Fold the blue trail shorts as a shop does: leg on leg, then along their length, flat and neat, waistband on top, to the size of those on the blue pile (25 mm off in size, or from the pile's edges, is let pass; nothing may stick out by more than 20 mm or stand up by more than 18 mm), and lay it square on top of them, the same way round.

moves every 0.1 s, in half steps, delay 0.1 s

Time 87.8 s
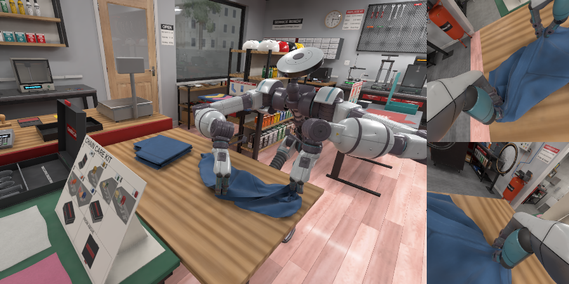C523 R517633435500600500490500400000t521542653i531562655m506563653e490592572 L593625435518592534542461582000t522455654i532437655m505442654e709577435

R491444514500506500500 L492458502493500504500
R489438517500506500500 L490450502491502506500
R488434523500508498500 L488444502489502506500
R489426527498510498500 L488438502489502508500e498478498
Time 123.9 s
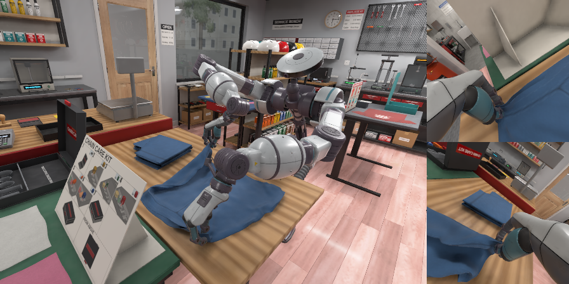C523 R505615508500600500417500556000t523562650i530582654m507555652e489525593 L498634375506600506570492571000t522455654i532437655m505442654e615580444

R480484510
R489492506500498500500
hold
hold
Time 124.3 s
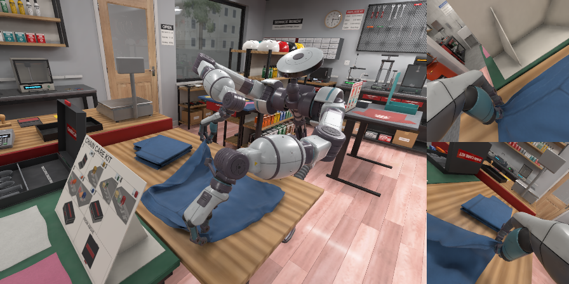C523 R501611511500600500416500554000t523562650i530582654m507555652e488524598 L498634375506600506570492571000t522455654i532437655m505442654e615580444

R500500500
hold
R500498500
R498492498500498500500
R495482495498496500500
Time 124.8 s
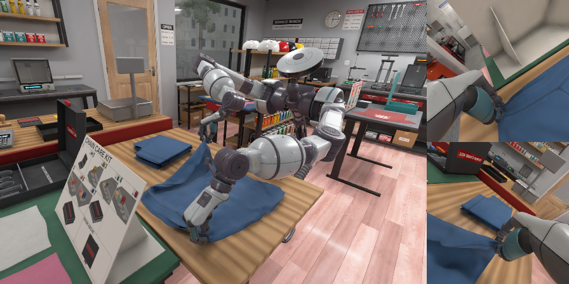C523 R500611511500600500415500553000t523562650i530582654m507555652e488524599 L498634375506600506570492571000t522455654i532437655m505442654e615580444

R492468491498492502500e506482509
R492456489496490503500e509476513
R489450488496490503500e508476517
R487450488496490501500e506482517
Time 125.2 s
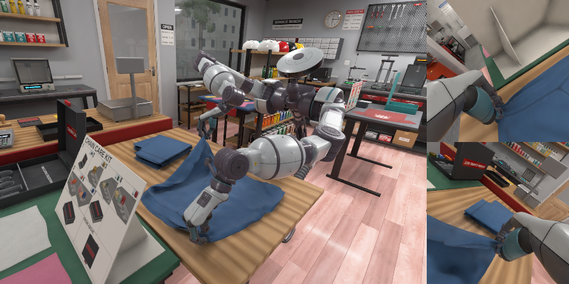C523 R499603509499600498412500548000t523562650i530582654m507555652e489520601 L498634375506600506570492571000t522455654i532437655m505442654e615580444

R487448486494490501500e506482517
R487448486495488503500e508480517
R487448486496488503500
R487450488496490503500
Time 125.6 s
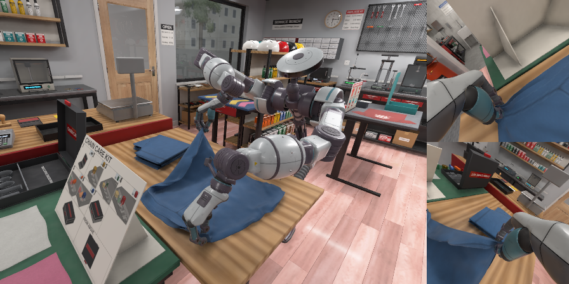C523 R496592505498600495409500541000t524562650i530582654m507555652e491516604 L498634375506600506570492571000t522455654i532437655m505442654e615580444

R489454488496490503500
R489458488496490501500
R492468491496494501500
R495480497498496500500
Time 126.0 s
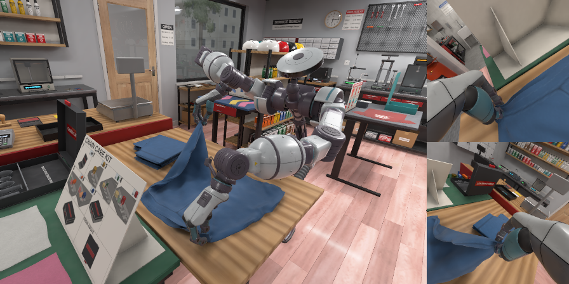C523 R493583503498600493406500534000t524562650i530582654m507555652e492513607 L498634375506600506570492571000t522455654i532437655m505442654e615580444

hold
hold
hold
R500500500
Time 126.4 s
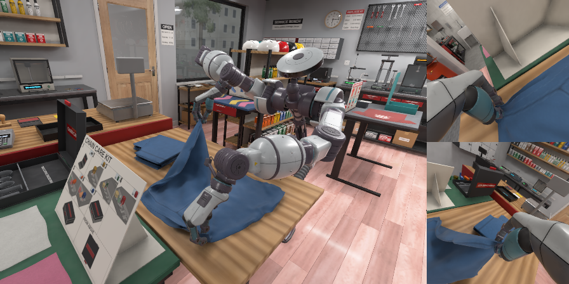C523 R493581502498600492406500533000t524562650i530582654m507555652e492513608 L498634375506600506570492571000t522455654i532437655m505442654e615580444

hold
hold
hold
hold
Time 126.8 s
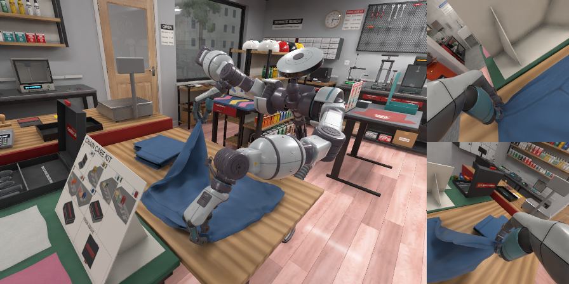C523 R493581502497600492406500533000t524562650i530582654m507555652e492513608 L498634375506600506570492571000t522455654i532437655m505442654e615580444

hold
hold
hold
hold
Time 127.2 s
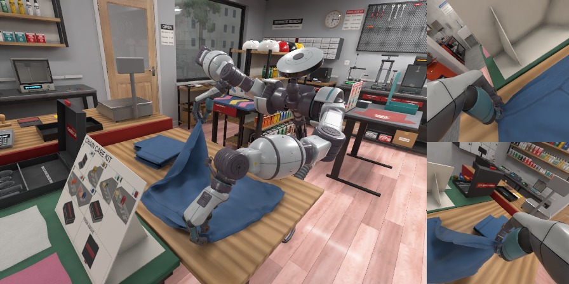C523 R493581502497600492406500533000t524562650i530582654m507555652e492513608 L498634375506600506570492571000t522455654i532437655m505442654e615580444

hold
hold
hold
hold
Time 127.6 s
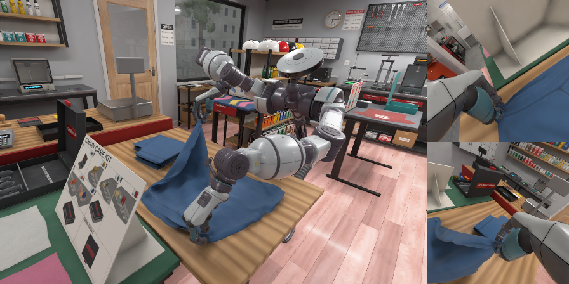C523 R493581502498600492406500533000t524562650i530582654m507555652e492513608 L498634375506600506570492571000t522455654i532437655m505442654e615580444

hold
hold
hold
hold
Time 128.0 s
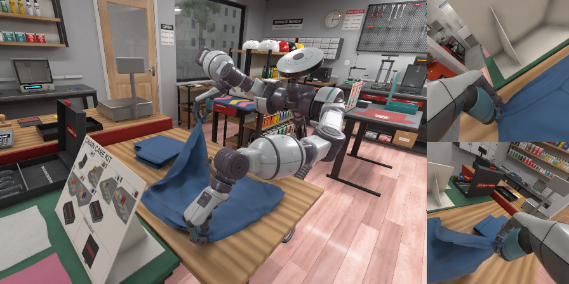C523 R493581502498600492406500533000t524562650i530582654m507555652e492513608 L498634375506600506570492571000t522455654i532437655m505442654e615580444

hold
hold
hold
hold
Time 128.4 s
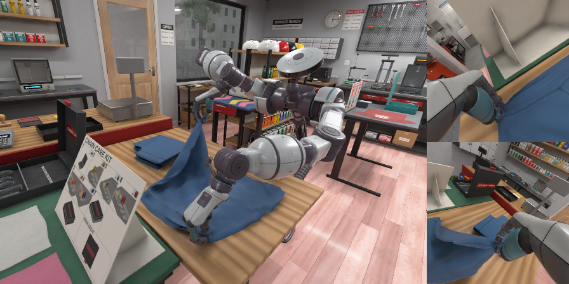C523 R493581502498600492406500533000t524562650i530582654m507555652e492513608 L498634375506600506570492571000t522455654i532437655m505442654e615580444

hold
hold
hold
hold
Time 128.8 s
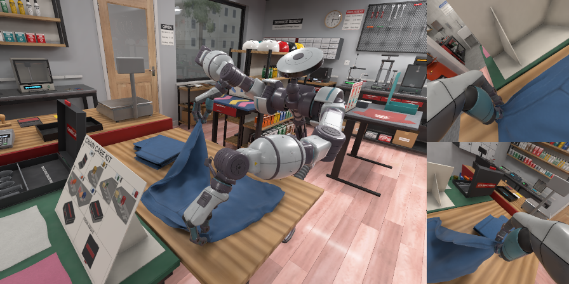C523 R493581502498600492406500533000t524562650i530582654m507555652e492513608 L498634375506600506570492571000t522455654i532437655m505442654e615580444

hold
hold
R505500493
R511500485
R520500478
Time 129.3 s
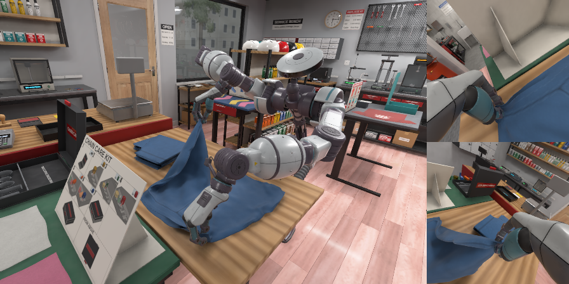C523 R493581502498600492406500533000t524562650i530582654m507555652e492513607 L498634375506600506570492571000t522455654i532437655m505442654e615580444

R527498472e514488467
R534500466e516486458
R539500461
R543502459
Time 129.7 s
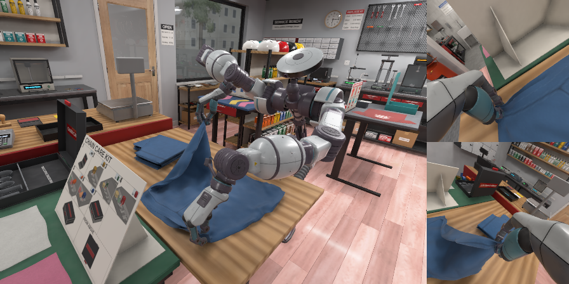C523 R499581496497600492406500533000t524562650i530582654m507555652e494511600 L498634375506600506570491571000t522455654i532437655m505442654e615580444

R543504461
R540504465
R537506470
R527508480
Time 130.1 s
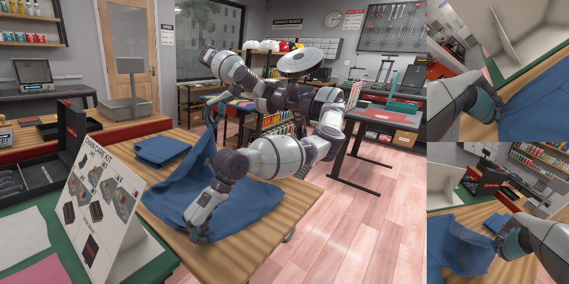C523 R508582488497600492406500533000t524562650i530582654m507555652e498510590 L498634375506600506570491571000t522455654i532437655m505442654e615580444

R516514491e507498484
R507530505e499504496
R501546516
R493548526500502500500
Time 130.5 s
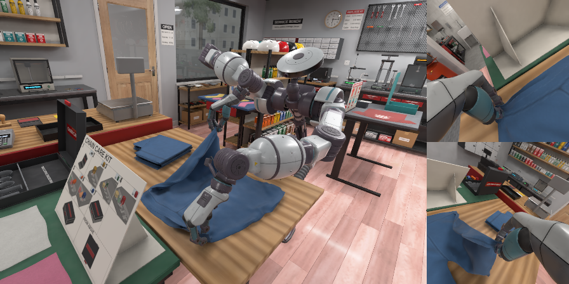C523 R512586485497600492406500533000t524562650i530582654m507555652e499511586 L498634375506600506570492571000t522455654i532437655m505442654e615580444

R484540534502504500500
R478532541502504500500
R473528546502504498500
R467526550504504497500e481512545
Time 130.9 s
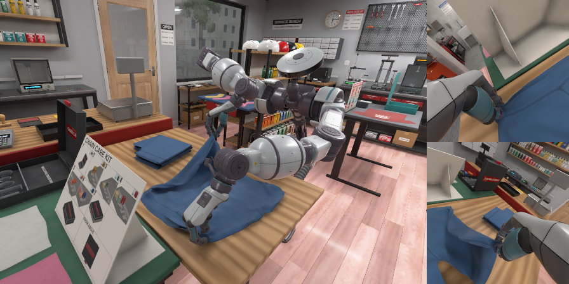C523 R509595492497600493406500535000t524562650i530582654m507555652e495515590 L498634375506600506570492571000t522455654i532437655m505442654e615580444

R465528550504504499500e484510542
R468530545504504501500
R470532541505506503500
R473536538507506503500
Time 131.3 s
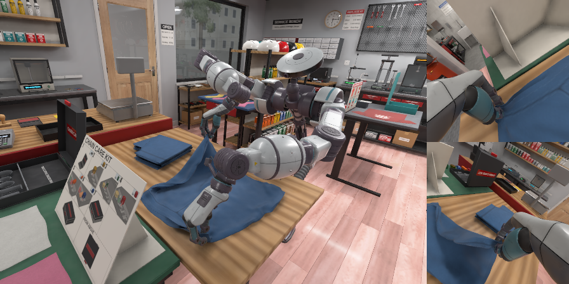C523 R502601503498600495407500538000t523562650i530582654m507555652e491518599 L498634375506600506570492571000t522455654i532437655m505442654e615580444

R473538536507506505500
R473540536507504505500
R475540536507504505500e492512512
R474540534505506505500
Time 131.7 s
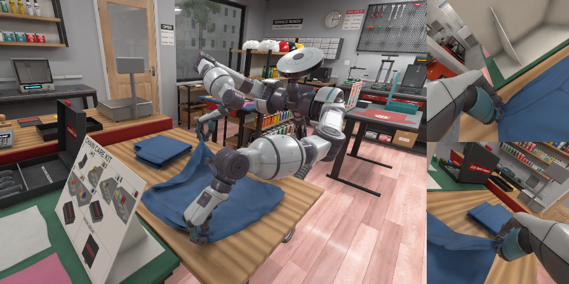C523 R496609511495600500409495541000t523562650i530582654m507555652e488522603 L498634375506600506570492571000t522455654i532437655m505442654e615580444

R474538532505506505500
R474538532505506505500
R475534528503506505500
R479530525503506505500
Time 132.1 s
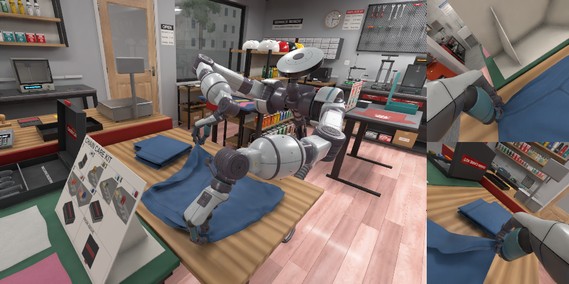C523 R490618519492600504411491545000t523562650i530582654m507555652e486526605 L498634375506600506570492571000t522455654i532437655m505442654e615580444

R484526520503504504500
R487522515503502504500
R488516513501502504500
R491510508500502502500
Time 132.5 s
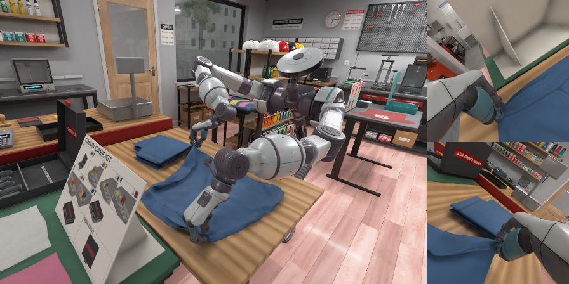C523 R486624523489599506413487547000t523562650i530582654m507555652e485529607 L498634375506600506570492571000t522455654i532437655m505442654e615580444

R495508505e502496500
R496504503e502496500
hold
hold
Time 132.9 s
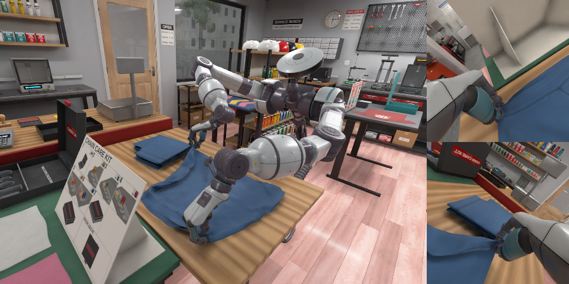C523 R485625524488599507413486548000t523562650i530582654m507555652e485529607 L498634375506600506570492571000t522455654i532437655m505442654e615580444

hold
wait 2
R496500503500500498500
R491500506497500495500
R484498509494498491500
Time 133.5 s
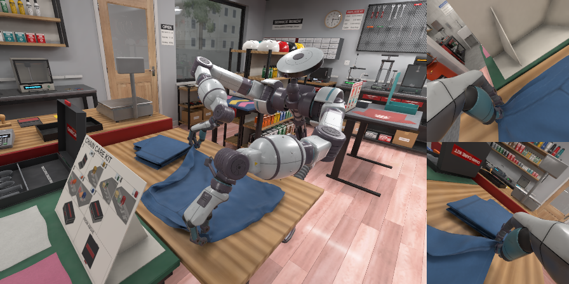C523 R484625525489599506413487548000t523562650i530582654m507555652e485529607 L498634375506600506570492571000t522455654i532437655m505442654e615580444

R480498510493496487500
R476500511493496487500
R476500511491496487500e488528553
R476498513491496487500e487536558
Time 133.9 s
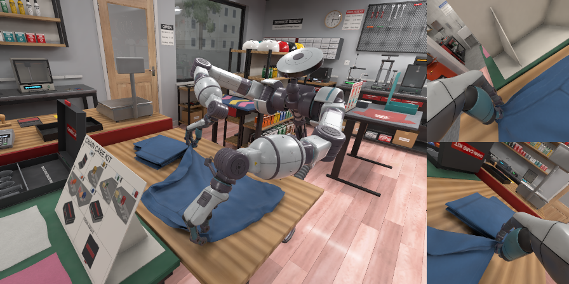C523 R480625527498600502411497546000t523562650i530582654m507555652e483531616 L498634375506600506570492571000t522455654i532437655m505442654e615580444

R476500513493496487500e490534551
R482500510494498489500
R487500507496500493500
R495498503497500496500
